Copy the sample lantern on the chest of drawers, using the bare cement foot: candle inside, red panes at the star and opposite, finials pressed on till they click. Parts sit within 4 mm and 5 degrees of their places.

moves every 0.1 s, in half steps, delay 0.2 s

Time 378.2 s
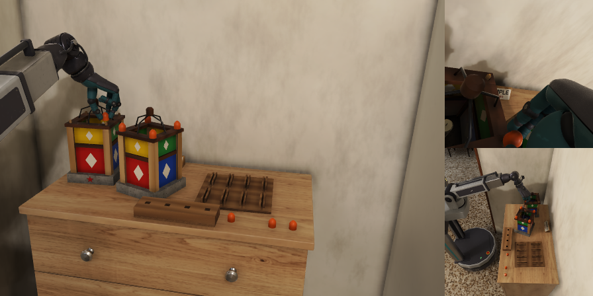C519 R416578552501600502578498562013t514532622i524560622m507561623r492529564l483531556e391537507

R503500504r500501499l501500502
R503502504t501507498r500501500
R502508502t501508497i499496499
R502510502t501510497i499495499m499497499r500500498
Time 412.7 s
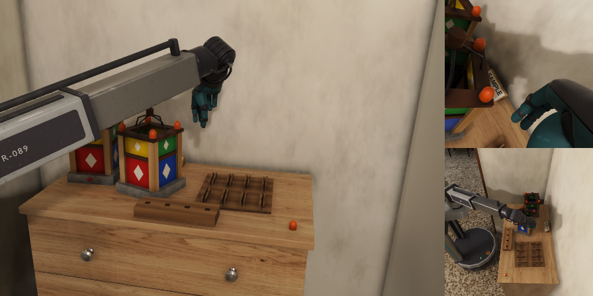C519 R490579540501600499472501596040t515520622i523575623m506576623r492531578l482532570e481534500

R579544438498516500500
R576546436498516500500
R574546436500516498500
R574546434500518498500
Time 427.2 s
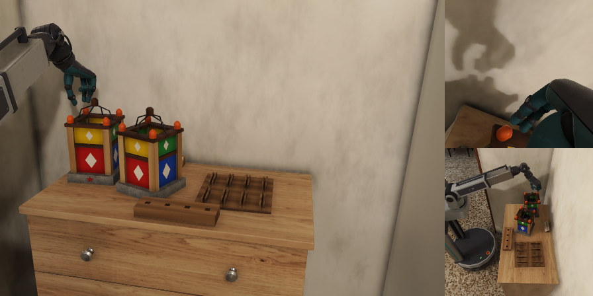C519 R390572578501600500548500588035t515523622i524573623m506573623r491532578l482532570e377530529

R494432432
R493436426498500500500
R491438426
R492442432
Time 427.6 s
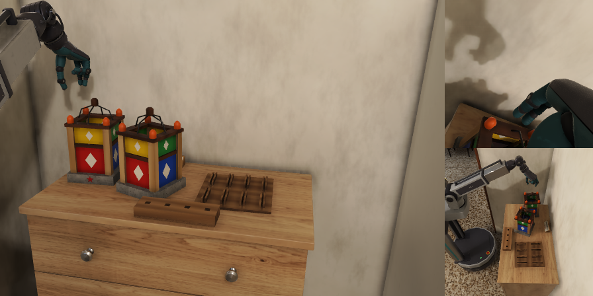C519 R389557567501600500548499588058t515511622i524584623m506584623r491532578l482532570e376518518

R494452442
R497466458
R500480476
R501492492
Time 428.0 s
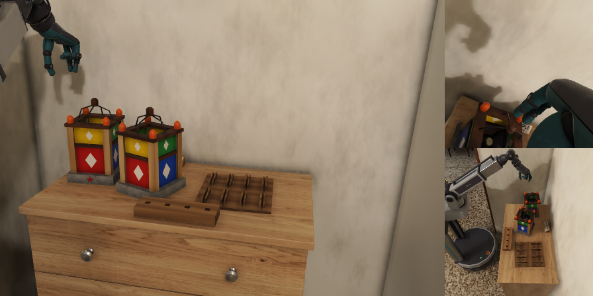C519 R387545552501600500548500588059t515510622i524585623m506585623r491532578l482532570e375508505

hold
hold
hold
hold
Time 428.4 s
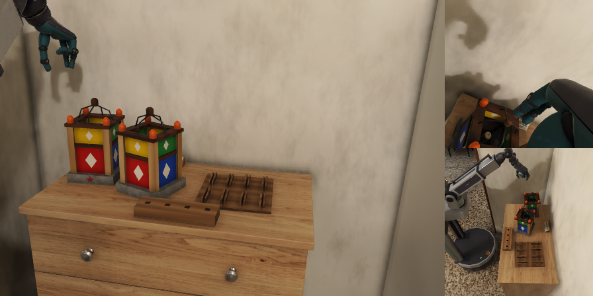C519 R387542549501600499548500588059t515510622i524585623m506585623r491532578l482532570e374506502

hold
hold
hold
hold
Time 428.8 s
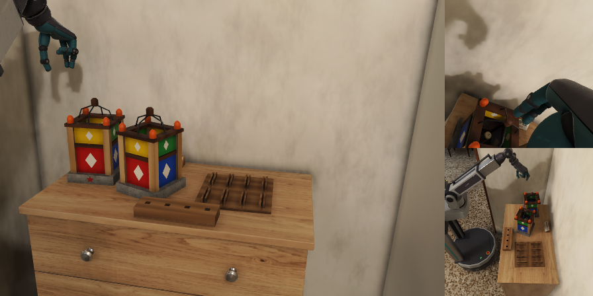C519 R387542549501600499548500588059t515510622i524585623m506585623r491532578l482532570e374506502

hold
hold
hold
hold
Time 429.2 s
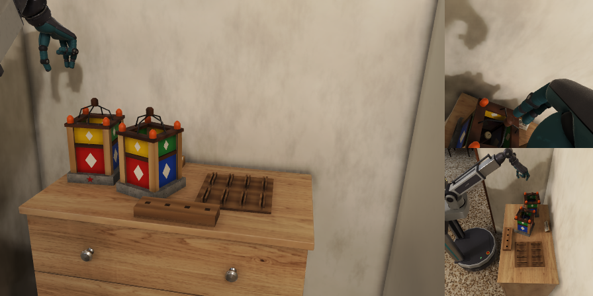C519 R387542549501600499548500588059t515510622i524585623m506585623r491532578l482532570e375506502

done
